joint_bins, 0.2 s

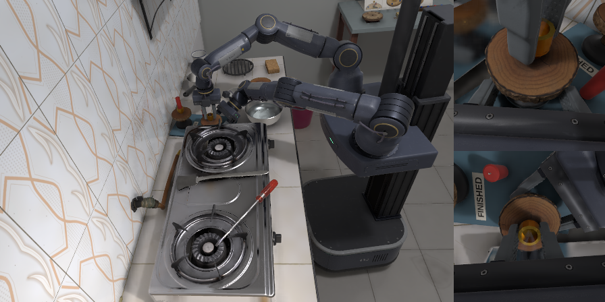R joints 10 65 38 54 124 -79 125, 638 -160 100, 0 0 -100, -99 12 0, 29. L joints -34 100 28 39 68 -78 113, 632 -163 28, 77 38 -52, 45 -89 0, 73. Torso joints 480. Base. Camera 569 955 932, 1 -73 -69, -99 8 -11

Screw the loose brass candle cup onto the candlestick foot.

126 127 122 126 133 129 170 0 128 128 128 128 128 128 128 147 128 128 128 128
